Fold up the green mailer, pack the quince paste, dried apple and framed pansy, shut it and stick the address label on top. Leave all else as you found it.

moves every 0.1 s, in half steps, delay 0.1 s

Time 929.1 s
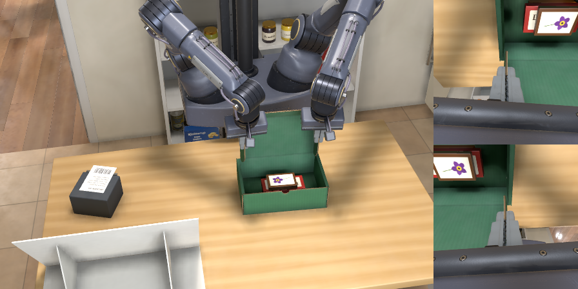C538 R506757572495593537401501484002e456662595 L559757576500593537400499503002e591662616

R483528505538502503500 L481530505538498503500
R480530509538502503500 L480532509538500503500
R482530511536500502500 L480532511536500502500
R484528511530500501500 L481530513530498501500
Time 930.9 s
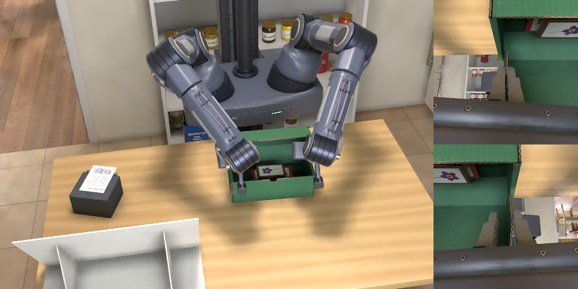C538 R500768575492564576401505486022e459686577 L553768578497564577400494501002e582689594

R498512453482506501500
R471494456478506500500
R451470469474500497497
R464456473473480489500
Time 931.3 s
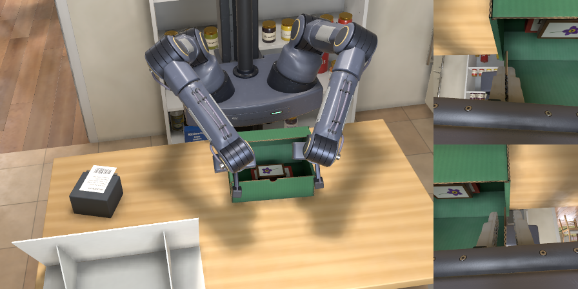C538 R496768566495574567401503489022e458684578 L553768578497564577400495501002e582689594

R498454467475458481500e495470519
R532454459477444480500e515486509
R550454458478440478500
R555456463480440478493
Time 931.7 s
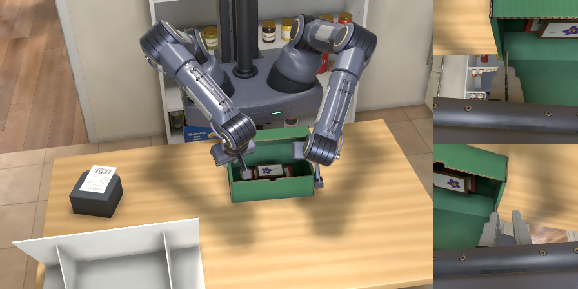C538 R497759558487586549410512457019e456676583 L552768578497564577400495501002e582689594

R556456469480438478491
R557458488480438478500
R555458508478438478500
R552458528480440478500
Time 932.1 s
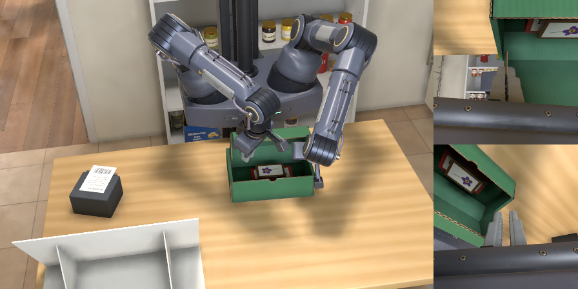C538 R510750553485595529442515420010e461672585 L552768578497564577400495501002e582689594

R554456540480440476491
R555456544480440476500
R551462544480442478500
R542488536485454483500e486488512
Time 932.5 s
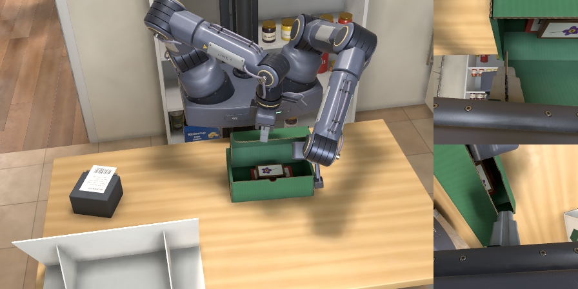C538 R521740561493599508486507401000e459664593 L552768578497564577400495501002e582689594

R530518526490468488500
R517542509495482493500
R505546495 L500502502498500500520
R499530494
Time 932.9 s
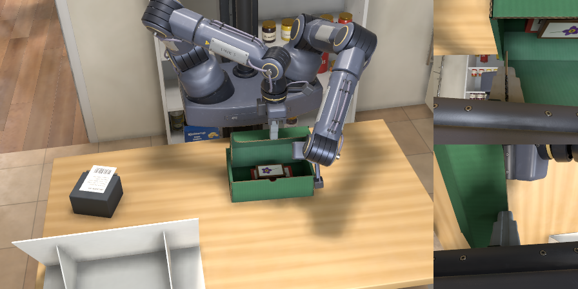C538 R527745565500600500508500400000e457663594 L552768578497564577400495501002e582689594

hold
hold
L499498504496500499500
hold
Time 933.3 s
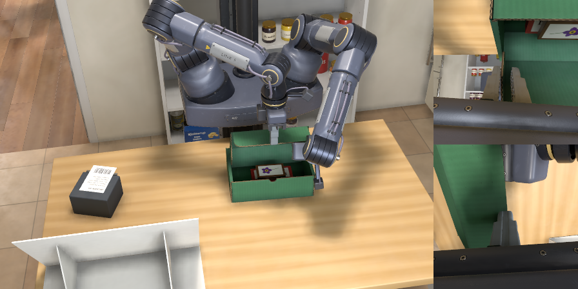C538 R527748564500600500507500400000e458664592 L552769578497563577400495500021e582690594

L501500496
L503512472492496499500
L509518449486494498500
L536500460480496497500
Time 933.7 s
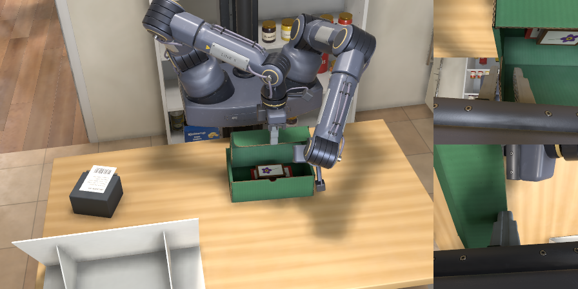C538 R527748564500600500507500400000e458664592 L553770574496566575400496498022e581691593

L563476489476498498497
L580458520468498498500
L577452546466498498500
L570448561464498498495e564394607
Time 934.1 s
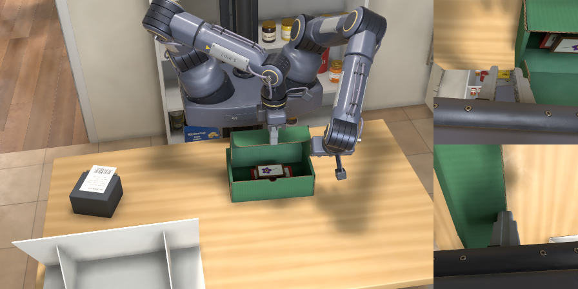C538 R527748564500600500507500400000e458664592 L566765573496580560400497497022e589681600

L560450572462498497495e555398624
L531458579462498497500
L497468583460498497497
L459482580460498497500
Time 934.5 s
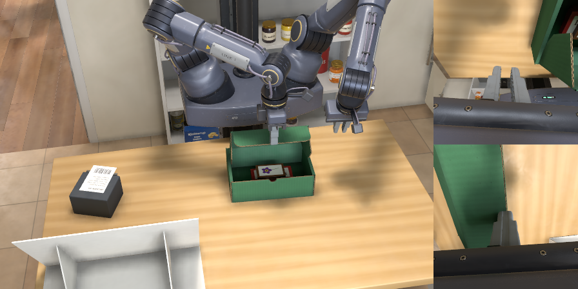C538 R527748564500600500507500400000e458664592 L576755589497594535400498496010e600659626

L432494575464498496500
L417500569464498496500
L412504560464498498497
L400512535464498498500
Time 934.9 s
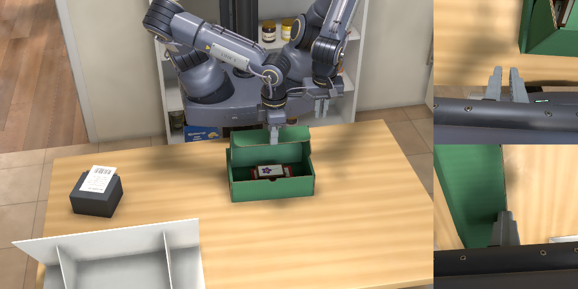C538 R527748564500600500507500400000e458664592 L562754604500600507400500495005e596646648

R500502500 L395522506464498498500
R501516496 L393528485464498498500
R499530494 L394530477464498500495
R498534498 L402530470465498500500
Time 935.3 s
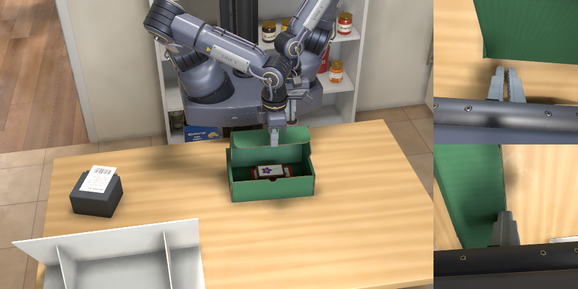C538 R527750563500600500507500400000e458665591 L540759605502598479400501494000e585643645

R500532502 L416532467470498499500e392514442
R499530504 L450534463482500499500e424520448
R499534504 L479534460
R499534506 L496524467
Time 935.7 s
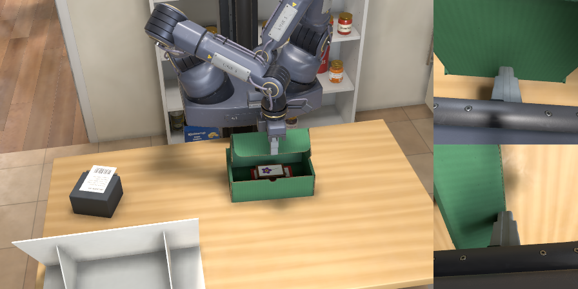C538 R527757563500600500507500400000e460667589 L525767598503593463400500494000e565646633

R499534508 L501512482
R498534510 L502506490
R501534508 L502508488
R500530510
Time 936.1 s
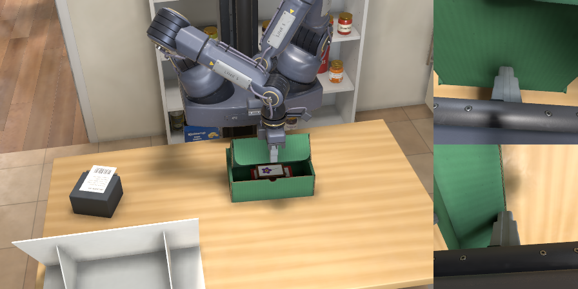C538 R527765564500600500507500400000e461670587 L525769594502593463400500494000e562648629

R499522516 L501504492
R498518520 L501504494
R498516522 L501504492
R500518514 L502506490
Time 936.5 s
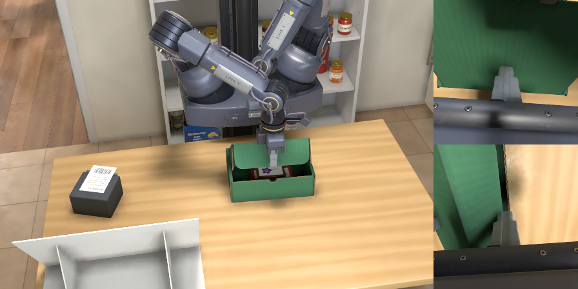C538 R527770566500600500507500400000e462671586 L525770593502593463400500494000e561649628

R499520504 L502510490
R500520498e502518488 L502510488
R500520498 L502510490
R500520498 L502512490
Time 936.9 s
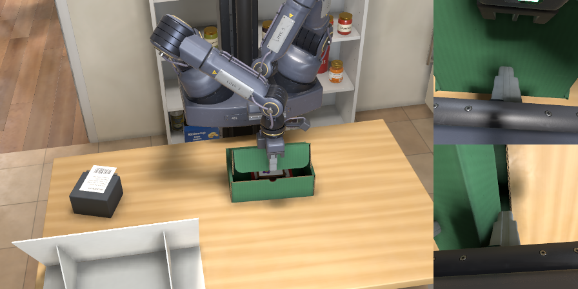C538 R527774566500600500507500400000e463673585 L525772592502593463400500494000e561650626

R501520496 L502512490
R500520498 L502512490
R500518498 L502512490
R502506490 L501514492
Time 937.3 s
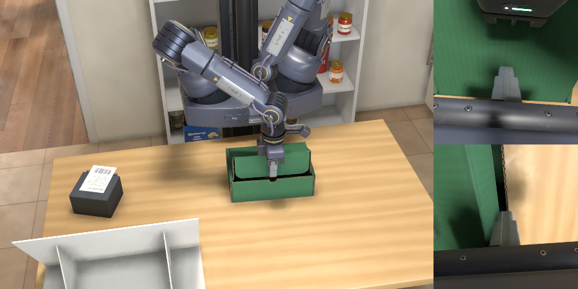C538 R527779565500600500507500400000e464676583 L525774590502593463400500494000e560651625

R502490480 L501516492
R502476476 L501518492
R502468478 L501518492
R503464484 L501518494
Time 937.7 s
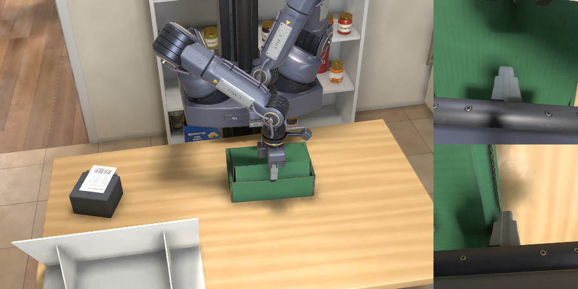C538 R527777561500600500507500400000e464677582 L525776589502593463400500494000e558652623

R501464492 L501518494
R500468498 L503516496
R500474500 L503514496
R500486502 L502512498
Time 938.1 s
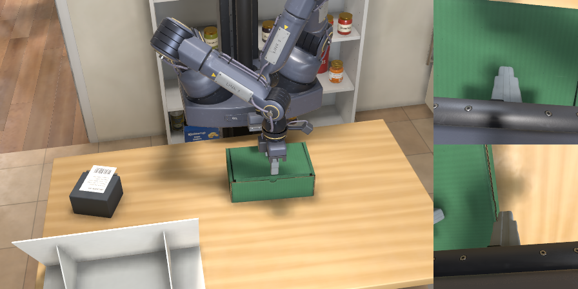C538 R527770559500600500507500400000e463675584 L525780589502593463400500494000e556654620

R500494502 L502510498
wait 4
R502498500
hold
hold
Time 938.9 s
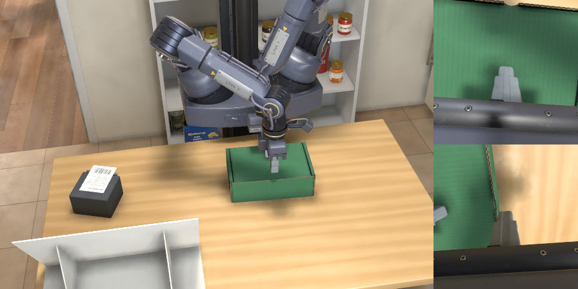C538 R527769559500600500507500400000e462674584 L525780588502593463400500494000e555655619

hold
R521504506505532474533 L504476499
R541506509511566447500e441508500 L508446501502498498510
R545496508517582440500e431508502 L518428513512498500509
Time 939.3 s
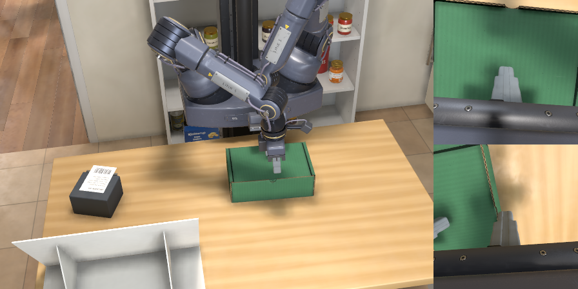C538 R530770559512599502492503400000e461674584 L526777588502593463400500493000e557654620

R541486499521584441500 L532428528524500502517
R533480486524586445500 L544434536534500502500
R523478472525586450500 L550440541538500503524
R508476457527586452500 L546446541538500503500
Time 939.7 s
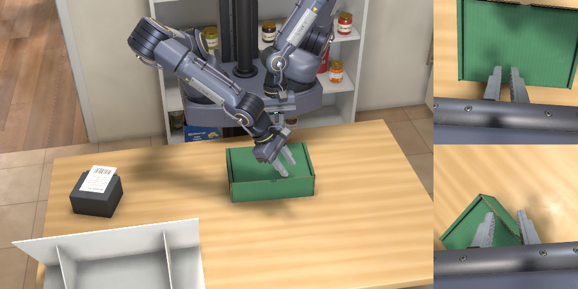C538 R538767557551586495441530425033e448675585 L533763594502598481400500493019e576648630

R494476444527590452500 L540452538534500502500
R475480433524590458500 L522472522520502502500
R458486426521588461500
R437492418521592461500
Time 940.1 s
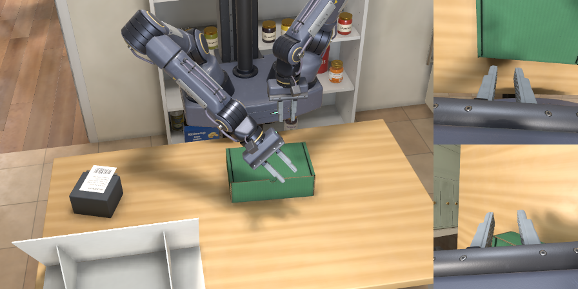C538 R535763544565569469425563482033e444671589 L539754600500600499400500494024e588647638

R423500417518592465500 L500500502
R404508422513594470500
R387514429511596473500
R366520442508598475500
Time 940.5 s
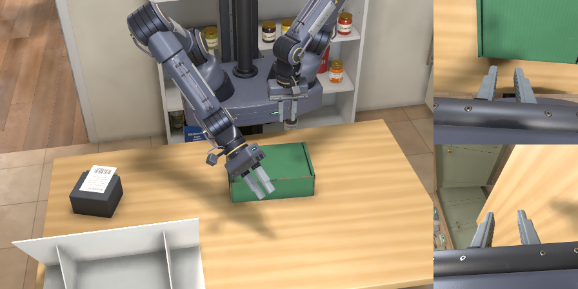C538 R517764527549560437450579536033e448667592 L539755600500600500400500494024e588647638

R354526454506600477500
R346530475503600482500
R340530496500598488500
R340526520497594495500e527510486
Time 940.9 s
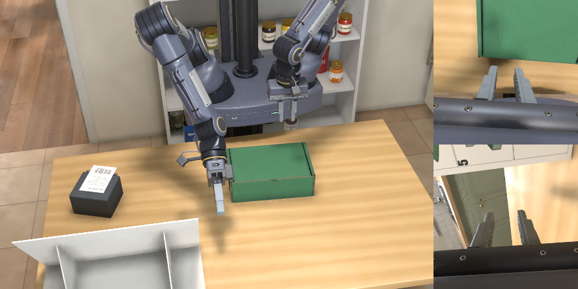C538 R485769518503558419501581558033e452667591 L539755600500600500400500494024e588647637

R342524541496592501500
R348518565493592507500
R359510583492590513500
R368500603490590521500
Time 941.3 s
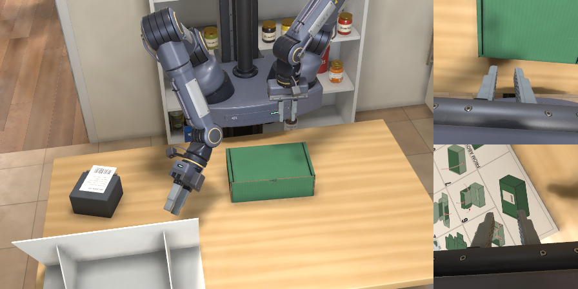C538 R452774528450554433536584541033e456669588 L539755600500600500400500494024e588647637

R381490621492588525500
R403478633492584531500
R422468641494582535500
R452460632495570538500
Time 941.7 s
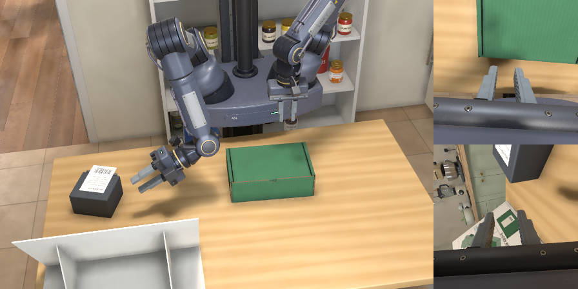C538 R427771554410536476535593511033e459674584 L539755600500600500400500494024e588647637

R474456621499560538500
R488460600500548535500
R495468574499536526500
R497482542501522514500
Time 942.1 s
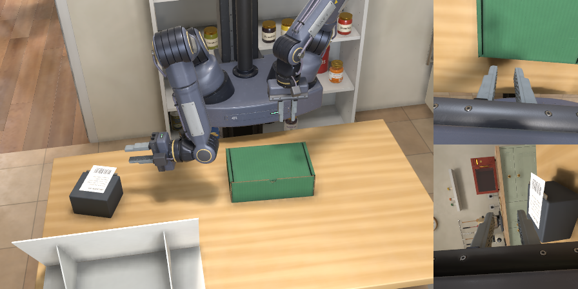C538 R422762578402511514511599499033e463679581 L539755600500600500400500494024e588647637

R500496514501508504500
hold
hold
R491530503e491530484
